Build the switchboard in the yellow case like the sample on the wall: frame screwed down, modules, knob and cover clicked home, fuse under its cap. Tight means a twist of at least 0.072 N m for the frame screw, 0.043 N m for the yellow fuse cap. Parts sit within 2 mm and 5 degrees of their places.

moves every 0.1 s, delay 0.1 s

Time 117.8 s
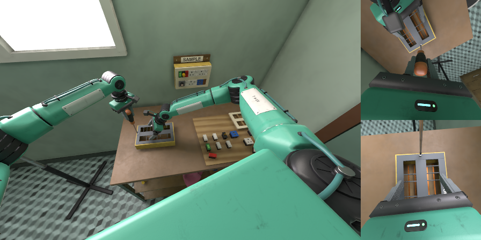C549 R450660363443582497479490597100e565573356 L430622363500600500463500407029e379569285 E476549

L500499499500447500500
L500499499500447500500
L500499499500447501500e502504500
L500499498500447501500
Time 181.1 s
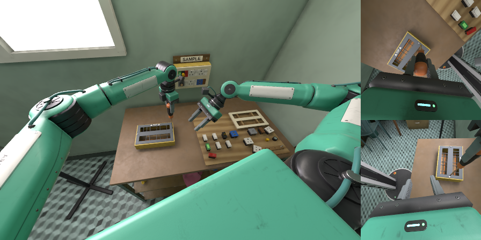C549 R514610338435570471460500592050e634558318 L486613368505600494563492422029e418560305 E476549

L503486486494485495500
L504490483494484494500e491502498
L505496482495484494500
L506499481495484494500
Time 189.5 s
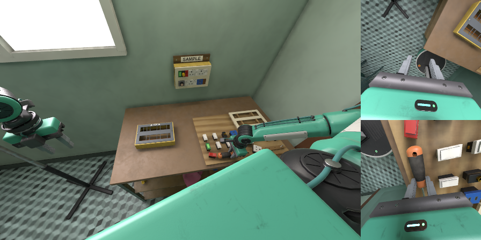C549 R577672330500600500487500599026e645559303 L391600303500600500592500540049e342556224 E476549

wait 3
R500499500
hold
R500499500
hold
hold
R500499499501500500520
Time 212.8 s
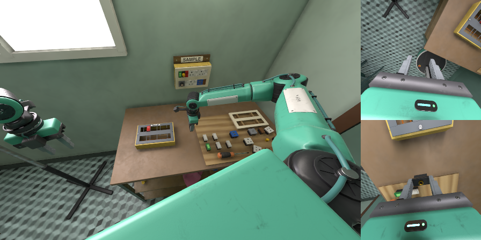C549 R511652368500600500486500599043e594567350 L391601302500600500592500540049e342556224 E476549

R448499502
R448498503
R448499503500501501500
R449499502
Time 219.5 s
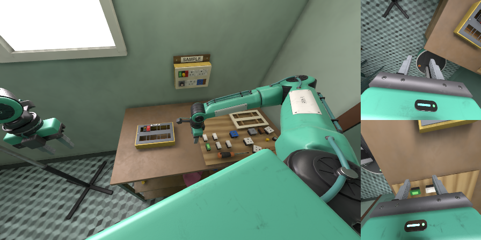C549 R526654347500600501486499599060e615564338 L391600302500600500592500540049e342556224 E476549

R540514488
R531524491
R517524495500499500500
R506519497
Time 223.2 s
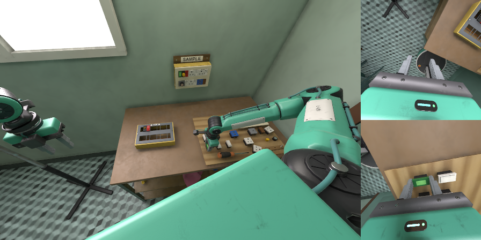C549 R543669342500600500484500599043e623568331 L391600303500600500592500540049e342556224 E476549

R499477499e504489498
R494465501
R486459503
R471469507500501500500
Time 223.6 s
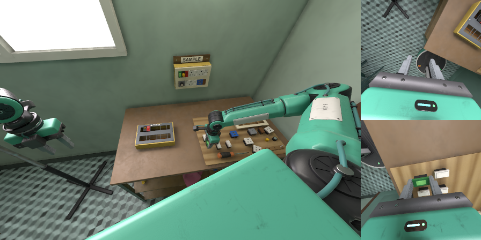C549 R540658343499600500484499599043e625565330 L391601303500600500592500540049e342556224 E476549

R456484511
R449494514e454503536
R448497514e449502534
R448498513
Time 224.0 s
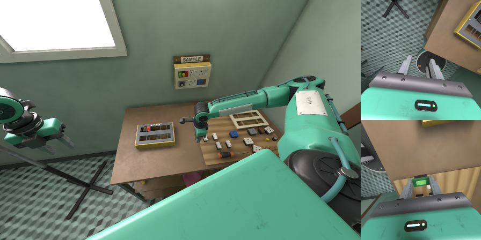C549 R519652348500600500485500599043e606565344 L391601303500600500592500540049e342556224 E476549

R449499513501501500500
R449499513
R449499513
R449499513500500501500
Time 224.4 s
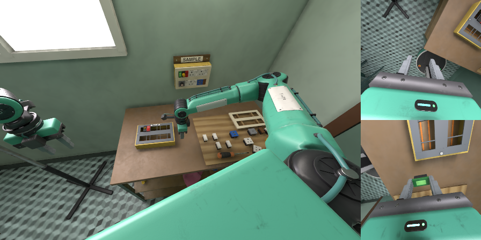C549 R495651355500600500486500599043e584568354 L391601302500600500592500540049e342556224 E476549

R449499514e450504511
R449498513e448501509
R449498513501501501500 L501499499
R449499514
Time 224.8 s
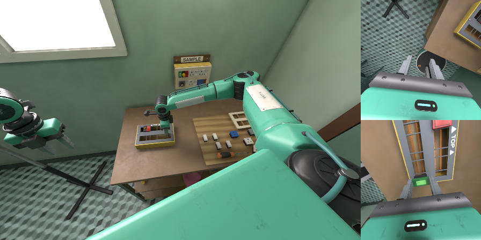C549 R475651360500600500486500599043e567568357 L391601302500600500592500540049e342556224 E476549

R450499514
R450499513
R450499513500501500500
R452500513e445503490
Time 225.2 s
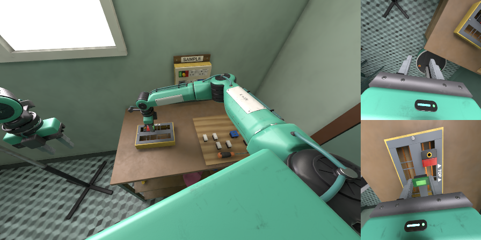C549 R452651367500600500487500599043e545571357 L392600302500600500592500540049e343556224 E476549

R456502512
R468505509
R482508505
R494504503
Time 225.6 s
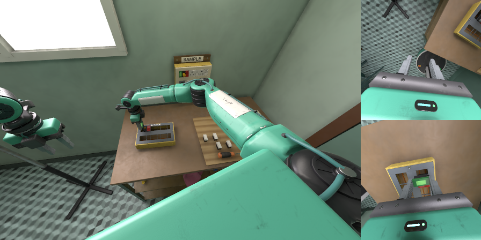C549 R434654371500600500488500599043e523574352 L392600302500600500592500540049e343556224 E476549

R500501501501500501500
hold
hold
hold
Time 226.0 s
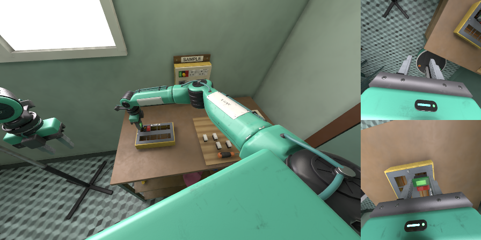C549 R434654372500600500488499599043e522574351 L392600302500600500592500540049e343556224 E476549

hold
R502499499
R503499499
hold
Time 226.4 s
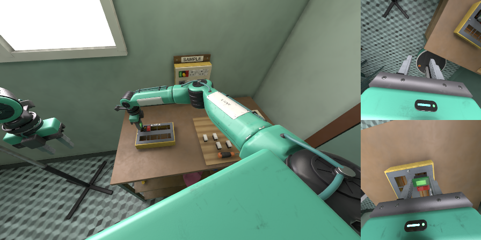C549 R434654372500600500488499599043e522574351 L392600302500600500592500540049e343556224 E476549

hold
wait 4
R502504500
R502510500
R501513500
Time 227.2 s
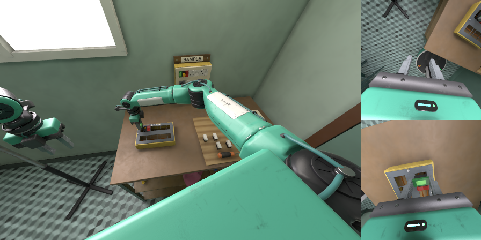C549 R434656372500600500487500599043e522576351 L392600302500600500592500540049e343556224 E476549

R501513500
R501514499
R502515499
R502516499
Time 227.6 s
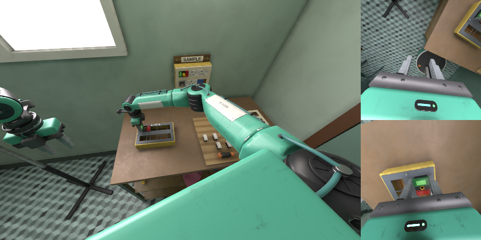C549 R434662372500600500488500599043e521579350 L392600302500600500592500540049e343556224 E476549

R502516500
R502513500
hold
hold
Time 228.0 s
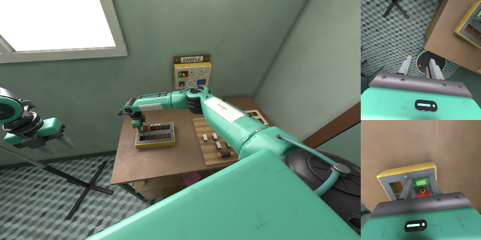C549 R433664373500600501488499599043e519581350 L391600303500600500592500540049e342557225 E476549

R502507500
R502502500500500500510
R502501500500500500508
hold
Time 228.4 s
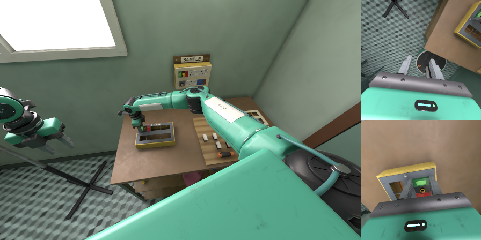C549 R434664372500600501488499599053e520580350 L391600303500600500592500540049e343556224 E476549

hold
R502498499
R504490499500502500500e501492502
R508480499500504500500
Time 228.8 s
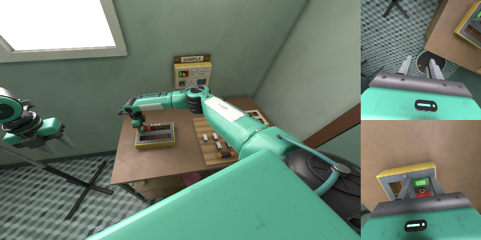C549 R434664372500600500487500599051e521580349 L392600302500600500592500540049e343556224 E476549

R521474500500506500500
R537476500500507500497
R548485501500508500500
R553495500500509500500e549494510
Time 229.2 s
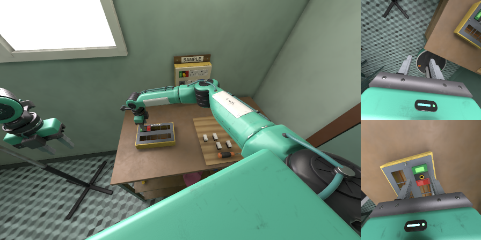C549 R446654372500600501497499600048e537573356 L392601302500600500592500540049e343556224 E476549

R555499500500509500500e551495507
R554499500499509500500e549495504
R554500500499509500500e548495501
R555500500499509500500
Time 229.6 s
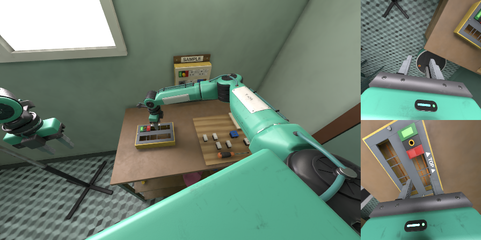C549 R469653372500600501511499599048e560570358 L392600302500600500592500540049e342556224 E476549

R555500500500508500500
R555500500500508499500
R554500500499509499500
R554499500499509500500e546495487
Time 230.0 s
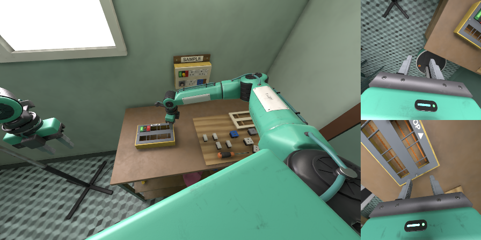C549 R490654373500600501523499597048e577569355 L391600302500600500592500540049e342556224 E476549

R554499500500509500500e545493485
R553499500500508500500e542494483
R554500499500508500500e542495480
R554500500500509500500
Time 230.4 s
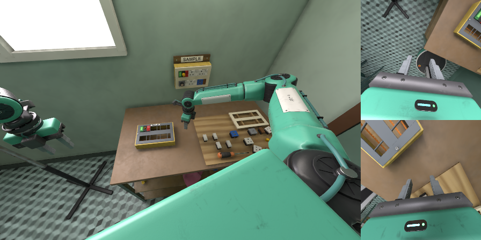C549 R514653373500600501536500593048e598567348 L391600302500600500592500540049e342556224 E476549

R553500500500509500500
R554499500500509499500
R553499500500508499500
R553499500500508500500
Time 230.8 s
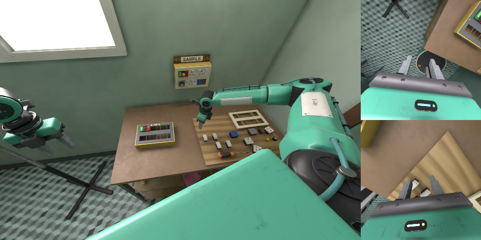C549 R541653373500600501550499587048e621564334 L391600303500600500592500540049e342556224 E476549

R553499499499509500500
R553500499499509500500e527491472
R553500500500509500500
R553499500500509500500
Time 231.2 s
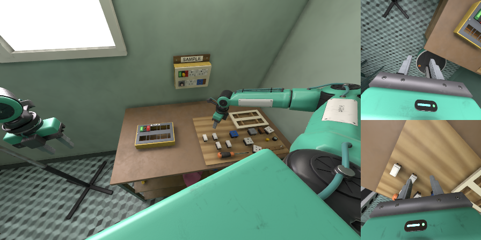C549 R564654374500600500561500579048e634561320 L391600303500600500592500540049e342556224 E476549

R553499500500508499500
R554499500500508499500
R553499499500509500500
R552499499501509500500
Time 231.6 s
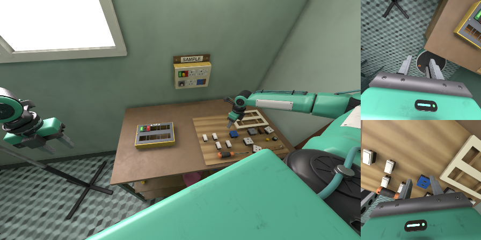C549 R588654374500600500571500570048e642558307 L391600303500600500592500540049e342556224 E476549

R552499500501509500500
R553499500500509500500
R553499500500509500500
R553499500500509499500
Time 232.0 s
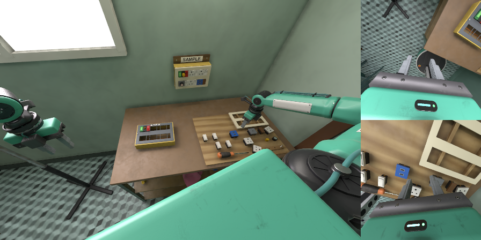C549 R609654374500600500579500561048e646557300 L391600303500600500592500540049e342556224 E476549

R553499499500508499500
R553499499500508500500
R552499500500509500500
R551501500500509499500
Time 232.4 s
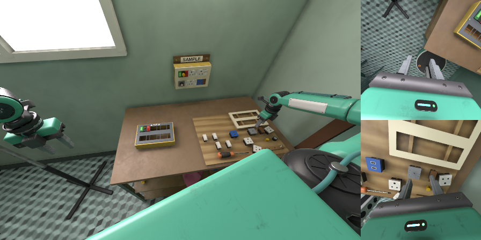C549 R636654375500600500587500549048e649554293 L391600303500600500592500540049e342556224 E476549

R544511500500507499500
R535522499501505500500
R521524499
R508519499
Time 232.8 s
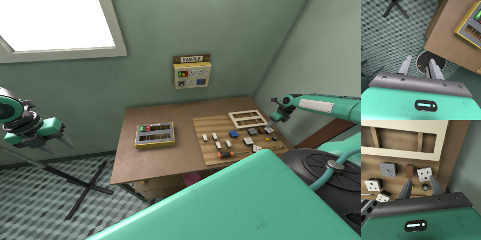C549 R654661375500600500592500540048e647556297 L391600303500600500592500540049e342556224 E476549

R501509499500500499500
hold
R499499499
hold
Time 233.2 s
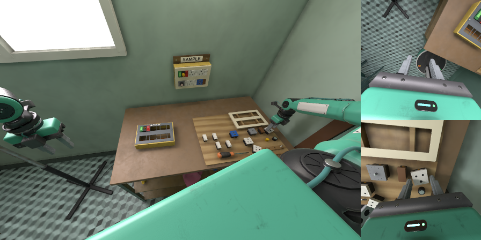C549 R655665375500600500592500540048e646556298 L391600303500600500592500540049e342556224 E476549

hold
hold
R499498499
R498498499
R498498499
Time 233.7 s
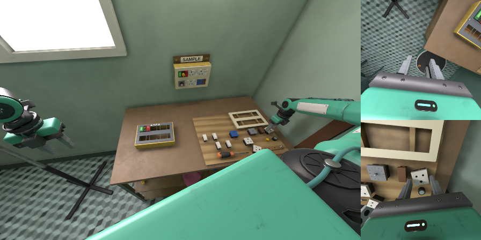C549 R655665375500600500592500540048e646557299 L391600303500600500592500540049e342556224 E476549

hold
hold
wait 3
R500502499500497500500
R500506499500495500500
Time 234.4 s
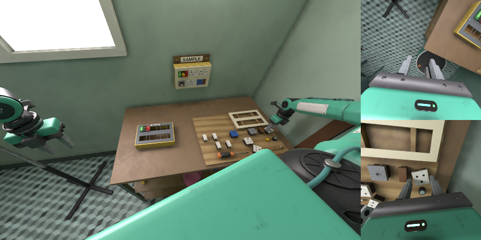C549 R654665375500600500591500541048e646557299 L391600303500600500592500540049e342556224 E476549

R500507499
R500506499
R499503499
hold
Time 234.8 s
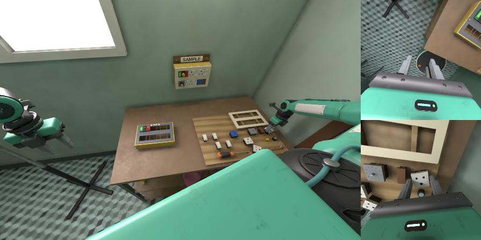C549 R655668375500600500590500544048e645557301 L391600303500600500592500540049e342556224 E476549

hold
R500499498500500500460
R500499499500500500460
R500498499500500500460
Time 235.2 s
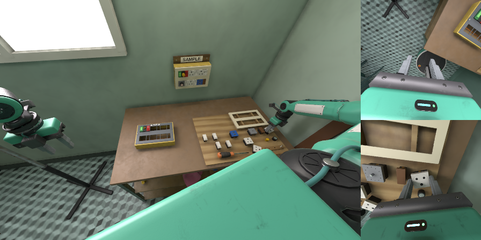C549 R655669375500600500590500544043e645558301 L391600303500600500592500540049e342556224 E476549

R499498499501500500490
R499498499501500500490
R500499499500500500490
R500499499
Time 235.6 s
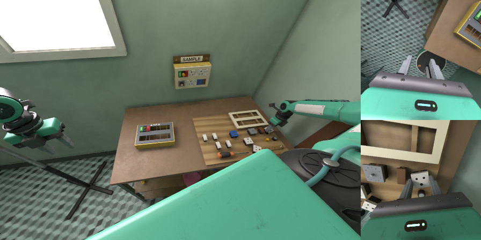C549 R654668375500600501590500544043e646557301 L391600303500600500592500540049e342556224 E476549

hold
hold
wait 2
R499488499500495500500
R498477499500490500500
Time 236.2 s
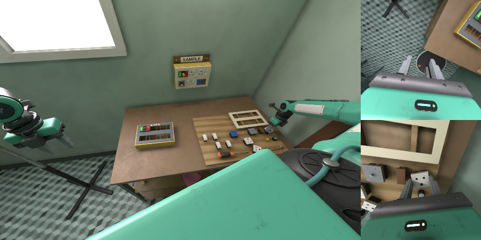C549 R654668375500600500589500545043e645558301 L391600303500600500592500540049e342556224 E476549

R494467498500487500500
R487462498500484500500
R475470499500482500500
R463483499500482500500
